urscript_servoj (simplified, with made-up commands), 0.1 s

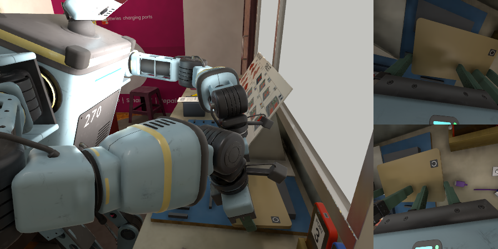R joints 116 57 -103 106 -97 55 -135, 544 -253 73, 32 26 -91, 14 -96 -23, 41. L joints 107 -9 -90 63 -105 83 -103, 539 -119 74, 18 -4 -98, 6 -100 5, 110. Torso joints 436. Base. Camera 491 -656 460, -16 90 -40, 99 15 -4
right: servoj([2.0202, 0.9976, -1.8053, 1.8581, -1.6893, 0.9580, -2.3535])
right: rq_move(160)
left: servoj([1.8760, -0.1487, -1.5652, 1.1080, -1.8326, 1.4485, -1.8033])
left: rq_move(0)
set_torso([0.436])
set_base([0.000, 0.000, 0.0000])

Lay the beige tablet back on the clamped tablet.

right: servoj([2.0231, 1.0549, -1.7930, 1.9691, -1.6682, 0.9689, -2.4259])
right: rq_move(162)
left: servoj([1.8817, -0.0966, -1.5674, 1.3338, -1.8405, 1.5108, -1.5312])
set_base([0.000, 0.000, 0.0003])
